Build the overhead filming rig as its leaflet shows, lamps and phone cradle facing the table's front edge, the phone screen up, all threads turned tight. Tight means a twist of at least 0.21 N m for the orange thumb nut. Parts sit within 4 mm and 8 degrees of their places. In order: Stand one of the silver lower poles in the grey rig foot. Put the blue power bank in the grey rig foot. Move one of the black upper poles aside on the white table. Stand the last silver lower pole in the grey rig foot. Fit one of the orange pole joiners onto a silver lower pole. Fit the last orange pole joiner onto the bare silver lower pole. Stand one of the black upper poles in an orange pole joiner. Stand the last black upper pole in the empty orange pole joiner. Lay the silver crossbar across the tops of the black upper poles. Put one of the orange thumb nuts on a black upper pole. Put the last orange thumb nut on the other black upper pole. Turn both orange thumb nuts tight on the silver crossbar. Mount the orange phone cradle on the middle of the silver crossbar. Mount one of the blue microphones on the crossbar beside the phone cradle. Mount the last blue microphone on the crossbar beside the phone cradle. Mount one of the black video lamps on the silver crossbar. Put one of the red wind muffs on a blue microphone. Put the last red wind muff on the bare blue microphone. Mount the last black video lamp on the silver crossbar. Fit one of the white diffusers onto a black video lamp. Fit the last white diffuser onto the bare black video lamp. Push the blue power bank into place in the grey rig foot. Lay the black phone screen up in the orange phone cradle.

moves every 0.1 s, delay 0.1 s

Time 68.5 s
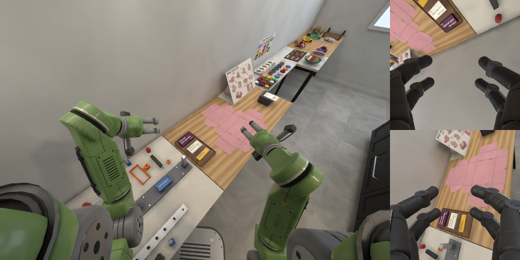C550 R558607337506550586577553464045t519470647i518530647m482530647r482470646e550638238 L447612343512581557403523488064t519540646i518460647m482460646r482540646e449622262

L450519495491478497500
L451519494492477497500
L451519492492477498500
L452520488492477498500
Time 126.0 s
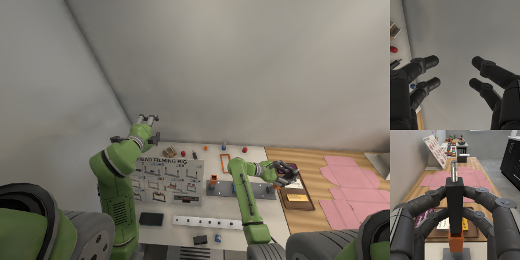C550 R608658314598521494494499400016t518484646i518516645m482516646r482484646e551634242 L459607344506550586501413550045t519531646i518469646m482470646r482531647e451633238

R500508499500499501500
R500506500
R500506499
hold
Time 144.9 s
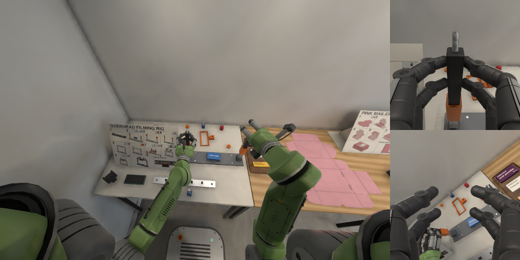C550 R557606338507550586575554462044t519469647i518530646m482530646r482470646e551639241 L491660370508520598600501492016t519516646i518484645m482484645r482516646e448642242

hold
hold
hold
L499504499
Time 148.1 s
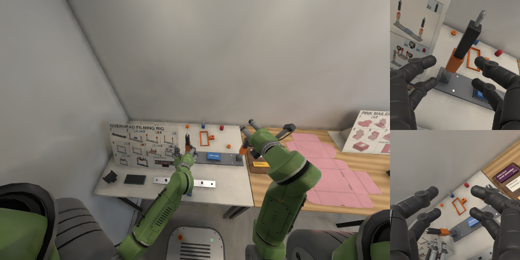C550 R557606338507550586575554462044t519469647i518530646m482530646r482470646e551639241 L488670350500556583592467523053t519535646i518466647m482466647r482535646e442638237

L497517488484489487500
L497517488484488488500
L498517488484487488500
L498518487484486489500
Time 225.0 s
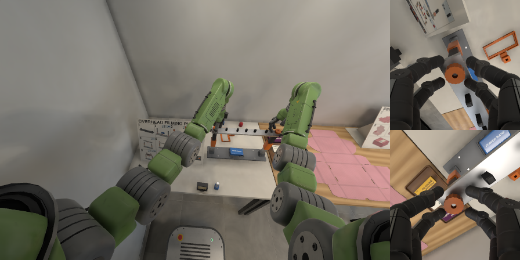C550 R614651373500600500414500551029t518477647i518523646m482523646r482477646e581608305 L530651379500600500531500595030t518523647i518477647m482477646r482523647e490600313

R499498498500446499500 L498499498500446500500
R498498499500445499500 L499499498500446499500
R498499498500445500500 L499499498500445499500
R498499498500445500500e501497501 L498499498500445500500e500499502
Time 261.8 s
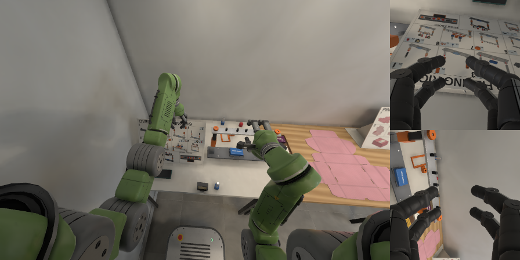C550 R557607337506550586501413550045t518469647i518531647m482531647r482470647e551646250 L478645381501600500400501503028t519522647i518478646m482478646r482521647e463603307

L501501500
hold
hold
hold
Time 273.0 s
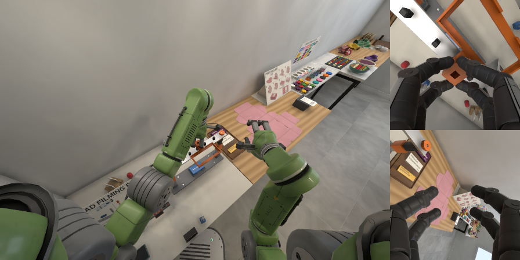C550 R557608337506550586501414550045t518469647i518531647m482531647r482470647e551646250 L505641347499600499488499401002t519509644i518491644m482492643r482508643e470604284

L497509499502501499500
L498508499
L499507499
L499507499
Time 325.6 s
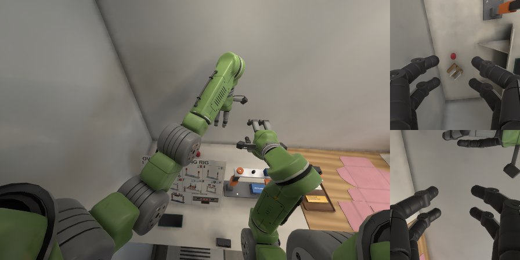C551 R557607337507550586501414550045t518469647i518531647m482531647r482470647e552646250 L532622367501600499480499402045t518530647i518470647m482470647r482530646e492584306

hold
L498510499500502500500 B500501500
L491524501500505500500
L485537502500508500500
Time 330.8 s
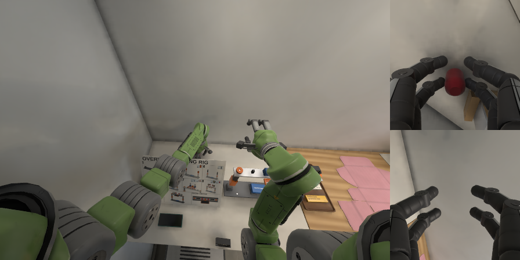C550 R557607337506550586501414550045t518469647i518531647m482531647r482470647e551646251 L509709371500600500428500431024t518520646i518481646m482479647r482522647e478623304

L500489499r500497499
hold
L499499499m500502499r500497499
Lm500503499r500497499
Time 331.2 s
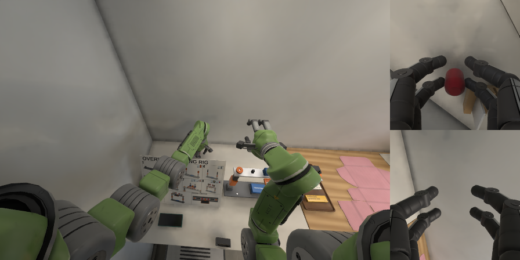C550 R557607337506550586501414550045t518469647i518531647m482531647r482470647e551646251 L510706371500600500428500431025t518521647i518480646m482478647r482522647e477623304

L500497499500501500500
L504487499500503500500r500497499
L509476500500506500500r500496499
L515464500500510501500
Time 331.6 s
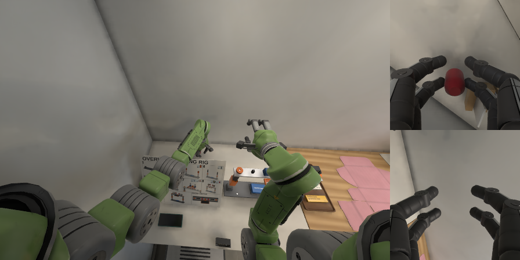C550 R557607337506550586501414550045t518469647i518531647m482531647r482470647e551646251 L512701371500600500425500434025t518521647i518480646m482478647r482521647e478622303

L518455500500512501500m500504499
L520451500500513501500
Re500501501 L520451500499513500500e512473507
L520451501499513500500
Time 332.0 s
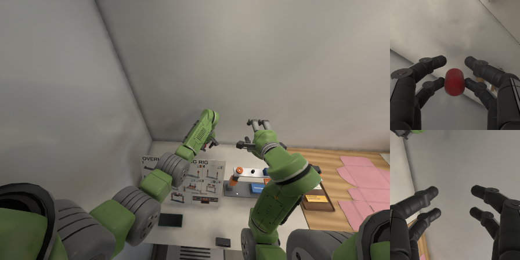C550 R557607337506550586501413550045t518469647i518531647m482531647r482470647e551646251 L520681372499600500414499449025t518521647i518480646m482479647r482521647e483615304

L519450501499513501500
L519450501499513501500m500505499r500496499
L520451500499513500500
L520451500500513500500r500495498
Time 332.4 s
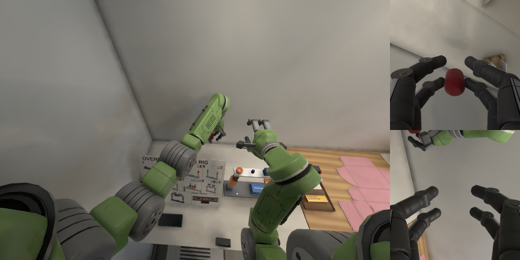C550 R557607337506550586501414550045t518469647i518531647m482531647r482470647e551646251 L529660373498600500406498467025t518521647i518480646m482479647r482521647e488602308

L520451500500513501500
L519450500499513501500
L519450500499513500500
L519450500500513500500m500505498r500495499e515462509
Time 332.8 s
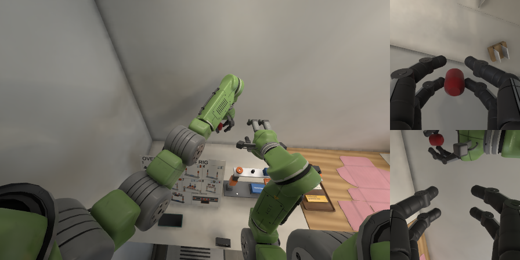C550 R557607337506550586501413550045t518469647i518531647m482531647r482470647e551646251 L538638373498600499401498487025t518521647i518480646m482479647r482521646e495585311

L518452501500513500500e516465509
L516458500500511500500e514468508
L513466499500509500500m500505499e512473506
L508477499500506500500e508481505
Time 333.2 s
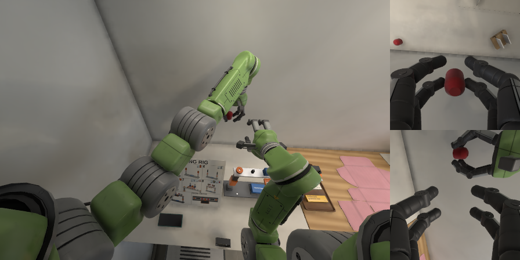C550 R557607337506550586501414550045t518469647i518531647m482531647r482470647e551646251 L545622374497600500400497502025t518521647i518480646m482479646r482521647e500574313

L504485499500504500500m500506499
L501492499
Lr500494499
Lm500506498
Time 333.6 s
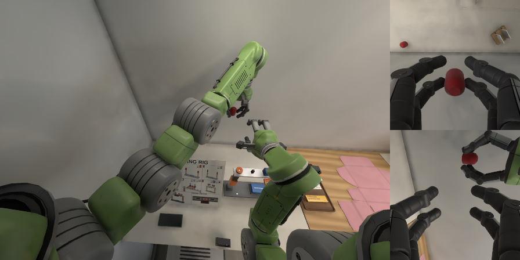C550 R557607337506550586501414550045t518469647i518531647m482531647r482470647e551646251 L547617374497600499400497507025t518521647i518480646m482479647r482521647e502568314

hold
hold
hold
L497500498
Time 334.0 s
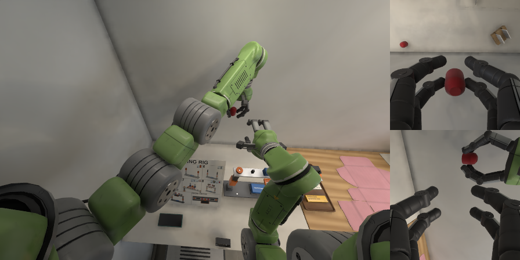C550 R557607337506550586501414550045t518469647i518531647m482531647r482470647e551646251 L547617374497600500400497507025t518521647i518480646m482479647r482521647e502568314

Lr500493498
hold
L498499498
hold
hold
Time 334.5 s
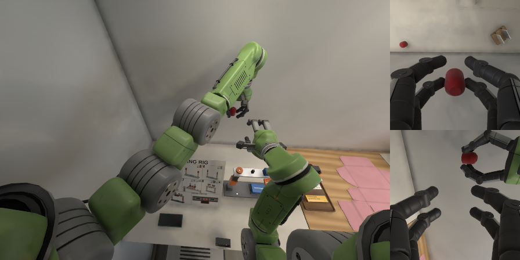C550 R557607337506550586501414550045t518469647i518531647m482531647r482470647e551646251 L547617374497600500400497507025t518521647i518480646m482479647r482521647e502568314

B498498500
Lr500493497 B491494500
Lm500506498 B481487500
B471481500
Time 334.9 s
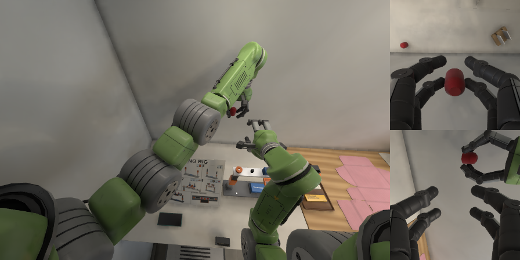C551 R557607336506551586501414551045t518469647i518531647m482531647r482470647e552646248 L547618373497600499400497507025t518521647i518480646m482479647r482521646e503568311

Lr500493498 B462475500
Lm500507498 B454471500
B449467501
B446465501
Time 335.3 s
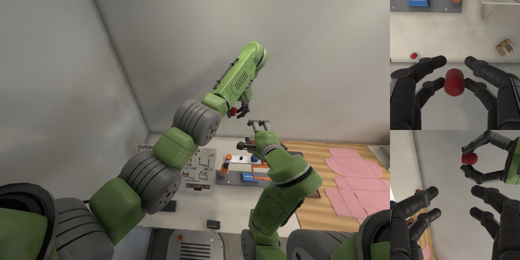C550 R557607336506550586501413550045t518469647i518531647m482531647r482470647e551646250 L547617373497600500400497507025t518521647i518480646m482479647r482521646e502569313

B445465500
B447466500
Lr500493499 B449467500
B454470501
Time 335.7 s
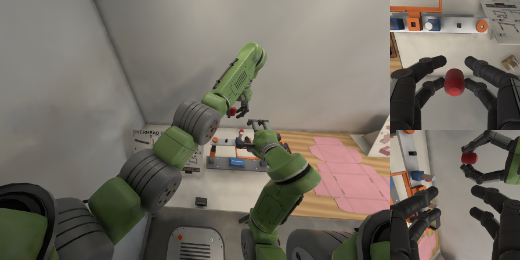C550 R557607337506550586501414550045t518469647i518531647m482531647r482470647e550646252 L547617374497600500400497507025t518521647i518480646m482479647r482521646e501568315

Lm500508498 B460474500
B468480500
B477486500
B488492500
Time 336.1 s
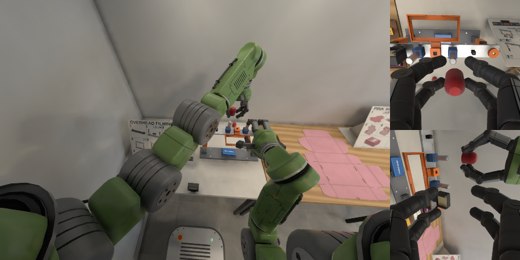C550 R556607338506550587501413550045t518469647i518531647m482531647r482470647e549646254 L546617375497600500400497507025t518521647i518480646m482479647r482521647e500569316

hold
hold
hold
hold
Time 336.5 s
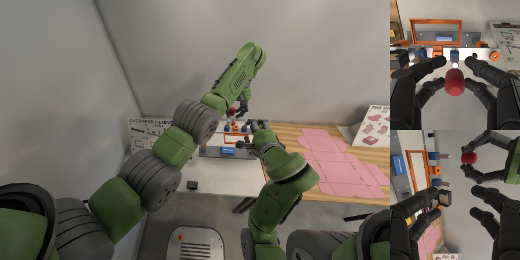C551 R556607337506550586501414550045t518469647i518531647m482531647r482470647e551646251 L547618374497600499400497507025t518521647i518480646m482479647r482521647e502568313

hold
Lr500492497
hold
Lm500508498
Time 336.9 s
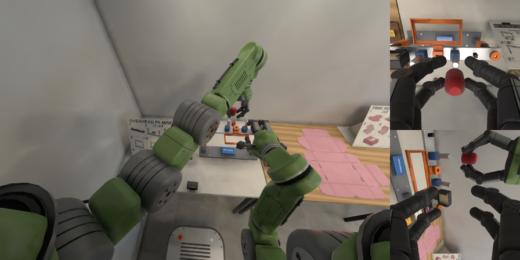C550 R557607337506550586501413550045t518469647i518531647m482531647r482470647e551646252 L547617374497600500400497507025t518521647i518480646m482479647r482520647e502568314

hold
hold
hold
hold
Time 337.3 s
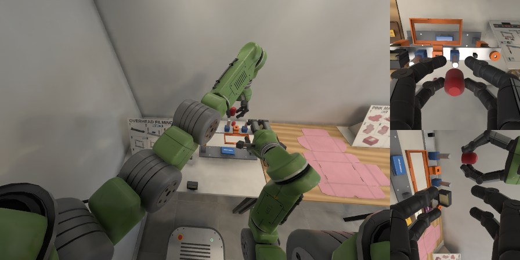C550 R557607337506550586501414550045t518469647i518531647m482531647r482470647e551646251 L547617374497600499400497507025t518521647i518480646m482479647r482520646e502568314

hold
Lm500509497
Lr500493498
hold
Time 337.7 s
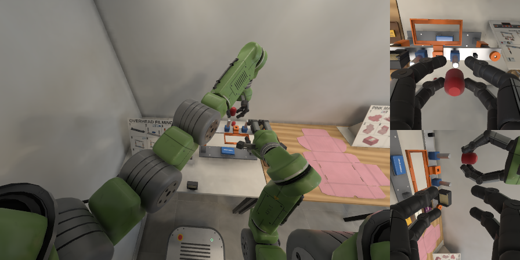C550 R557607337506550586501413550045t518469647i518531647m482531647r482470647e551646251 L547617374497600500400497507025t518521647i518480646m482479647r482520646e502568314

L498500499
L497507499500500499500
L496515499500500498500
R499499498 L496518499500500498500
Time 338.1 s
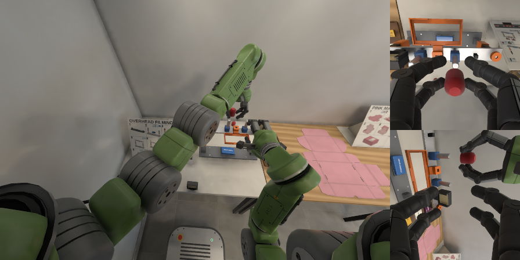C550 R557607337506550586501414550045t518469647i518531647m482531647r482470647e551646251 L546621374498600500400498507025t518521647i518480646m482479646r482521647e501572314

L497517498500500498500
L497514498
L497512499r500492498
L498509499
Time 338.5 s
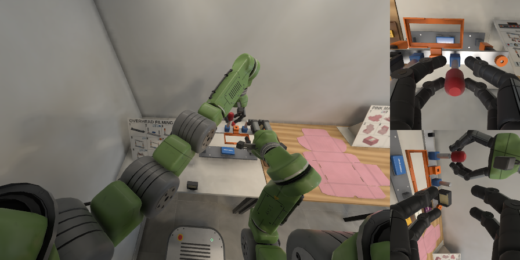C550 R557607337506550586501414550045t518469647i518531647m482531647r482470647e551646251 L546627374500600499400500507025t518521647i518480646m482479646r482521647e500577314

L499507499
L499506498
L498507498
hold
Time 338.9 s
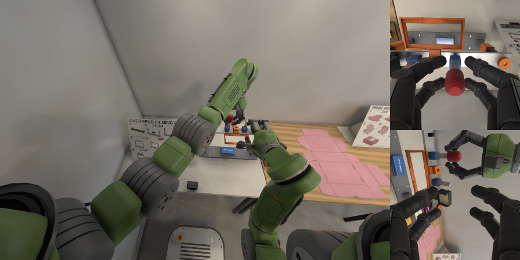C550 R557607337506550586501414550045t518469647i518531647m482531647r482470647e551646251 L546631374500600499400500507025t518521647i518480646m482480646r482521647e500581313

L498501499m500509498
hold
hold
L499506498
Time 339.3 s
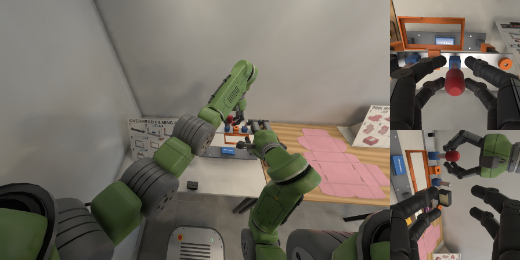C550 R557607337506550586501414550045t518469647i518531647m482531647r482470647e551646251 L546631374500600499400500507025t518521647i518480646m482480647r482521647e500581314

L499512499
L499512499499500501500
L498508499t500502500i500497500m500506498r500494498
L498504498500500500500t500508500i500491500m500499498r500500498
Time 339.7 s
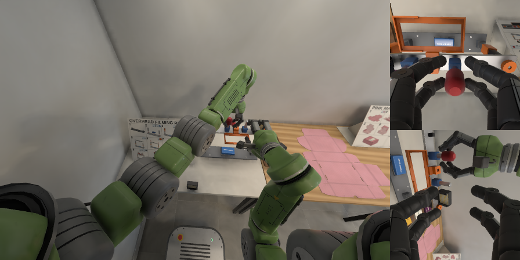C550 R557607337506550586501414550045t518469647i518531647m482531647r482470647e551646251 L546636374499600498400499507025t518521647i518480647m482480647r482521647e500583314

Lt500509500i500491500m500497498r500503498
Lm500495499r500504499
Lm500495500r500505500
Lm500494501r500505501
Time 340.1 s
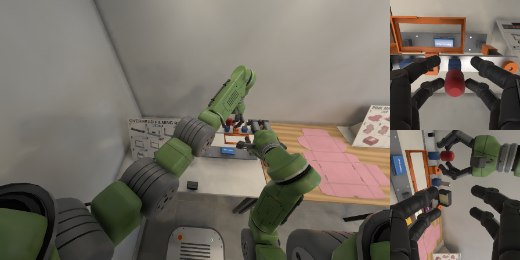C550 R557607337506550586501414550045t518469647i518531647m482531647r482470647e551646251 L546636374499600499400499507042t518530647i518471647m482475645r482525645e500583314

L499498498m500495501r500505501
L499492498
L498484499
L496476499
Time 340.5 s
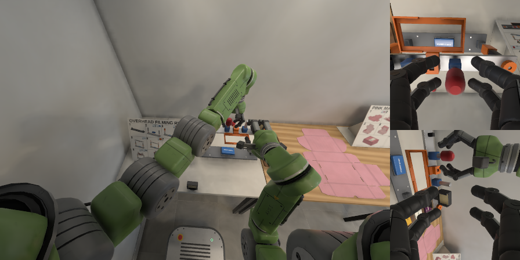C550 R557607337506550586501414550045t518469647i518531647m482531647r482470647e551646251 L546634374499600499400499507043t518530647i518471647m482471646r482529646e500583314

L492471499t500501500i500499500m500499501r500501501
L481471500500498500500
L470474501500496500500m500499500r500501500
L462486502500495500500
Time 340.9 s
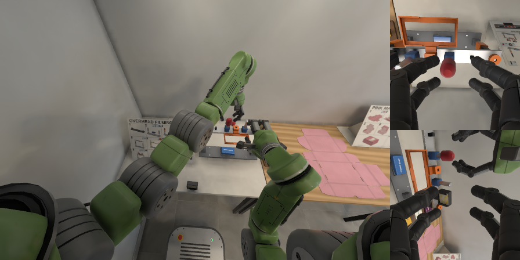C550 R557607337506550586501414550045t518469647i518531647m482531647r482470647e551646251 L539622375499600499400499504044t518531647i518470647m482470647r482530647e496577314

L458499502500495500500
L457513502500495500500e476515496
L458522503500494501500
L459527503500494501500
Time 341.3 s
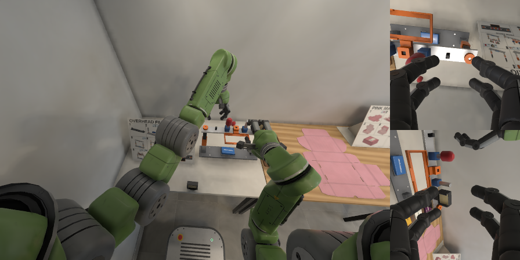C550 R557607337506550586501414550045t518469647i518531647m482531647r482470647e551646251 L524624377500600500400500497045t518531647i518470647m482470646r482530646e489581312

L461527502500495500500
L465524501500496500500
L472519501500496500500
L481513501
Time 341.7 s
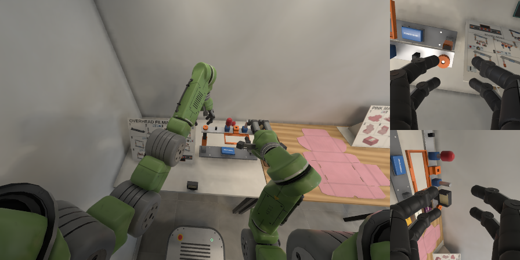C550 R557607337506550586501414550045t518469647i518531647m482531647r482470647e551646251 L507636378500600500401500489045t518531647i518470647m482470646r482530646e478594310

L488508500500499501500
L494503499500499501500
hold
hold
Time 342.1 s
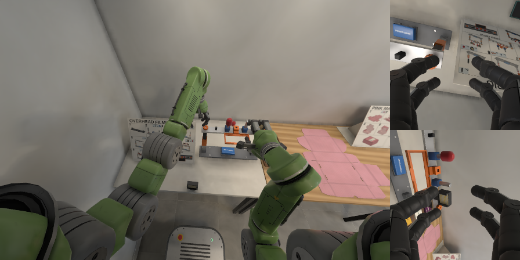C550 R557607337506550586501414550045t518469647i518531647m482531647r482470647e551646251 L504639378499600500401499488045t518531647i518470647m482470646r482530646e476595309

hold
hold
L500499499
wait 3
B502500497
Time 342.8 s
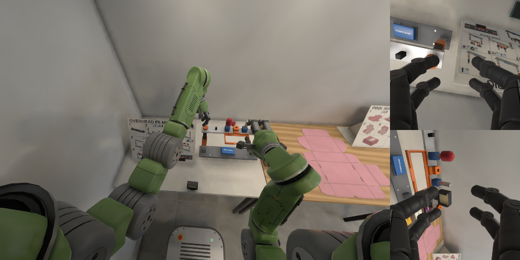C550 R557607337506550586501414550045t518469647i518531647m482531647r482470647e551646251 L505638379499600499401499488045t518531647i518470647m482470646r482530646e476595309

B507502489
B516505477
B525507464
B533509453
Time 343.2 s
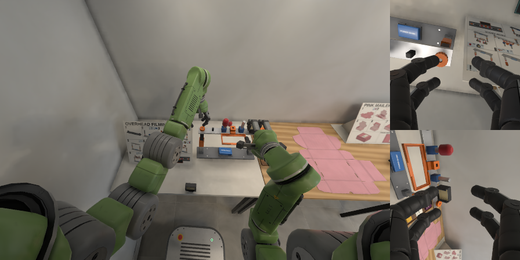C550 R557607338506550587501413550045t518469647i518531647m482531647r482470647e551646254 L505638380499600500401499488045t518531647i518470647m482470646r482530646e476595312

B539510444
B545512437
B549512430
B552512426
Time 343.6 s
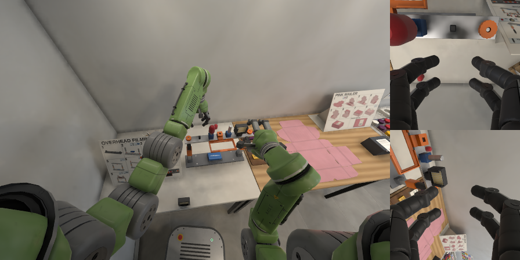C550 R557607337506550586501414550045t518469647i518531647m482531647r482470647e552646251 L505639379499600499401499488045t518531647i518470647m482470646r482530646e477595310

B553512424
B553513424
B551512426
B549512430
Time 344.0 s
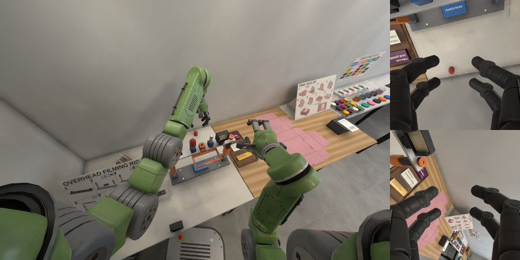C550 R557607337506550586501414550045t518469647i518531647m482531647r482470647e552646251 L505639378499600499401499488045t518531647i518470647m482470646r482530646e477595309

B544511436
B539510444
B532508453
B524507464
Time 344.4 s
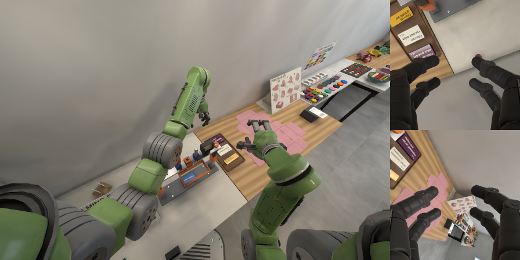C551 R557607336506550586501414550045t518469647i518531647m482531647r482470647e551646249 L505639378499600499401499488045t518531647i518470647m482470646r482530646e476595306

B516505476
B508503489
hold
hold
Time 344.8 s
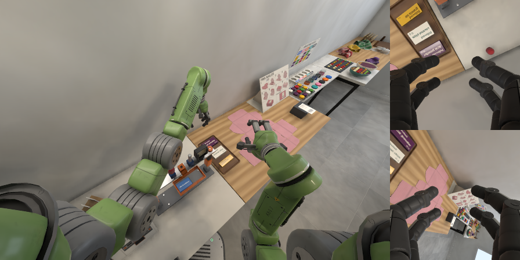C551 R557607336506550586501414550045t518469647i518531647m482531647r482470647e551646249 L505639378499600499401499488045t518531647i518470647m482470646r482530646e476595308

hold
hold
hold
hold
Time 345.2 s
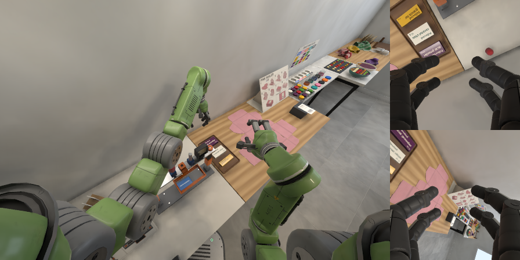C550 R557607337506550586501413550045t518469647i518531647m482531647r482470647e551646252 L505638379499600500401499488045t518531647i518470647m482470646r482530646e477595310

hold
hold
hold
L492509501500499501500
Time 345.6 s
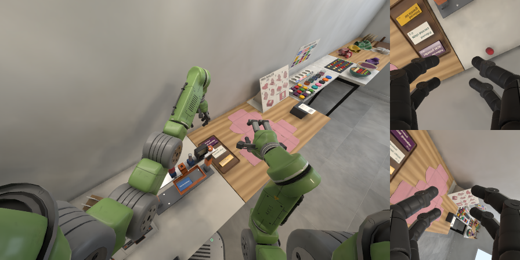C550 R557607337506550586501414550045t518469647i518531647m482531647r482470647e551646251 L505639378499600499401499488045t518531647i518470647m482470646r482530646e476595309

L483520505500498501500
L475532508499497501500
L469539510499496502500
L467543509500496502500
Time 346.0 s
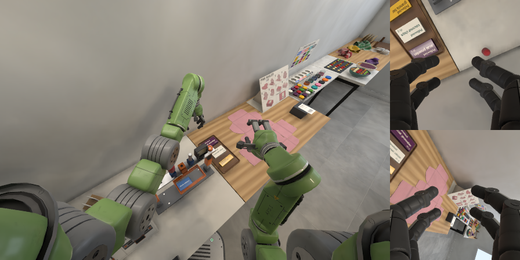C550 R557607337506550586501414550045t518469647i518531647m482531647r482470647e551646251 L495651382497600498401497483045t518531647i518470647m482470646r482530646e472602311

L467543506500495501500
L468543504500495501500
L469543502501495500500
L470544500502494499500
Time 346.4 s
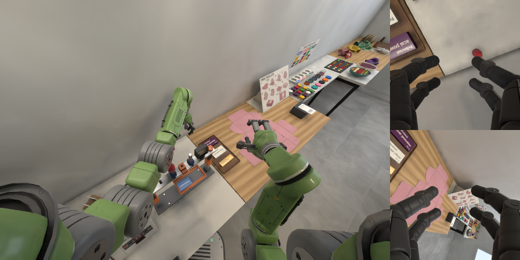C550 R557607337506550586501414550045t518469647i518531647m482531647r482470647e551646251 L483668385496600497403495477045t518531647i518470647m482470646r482530646e468610311

L469545499502493499500
L470545498501493499500
L471544496502493499500
L475539495502493498500
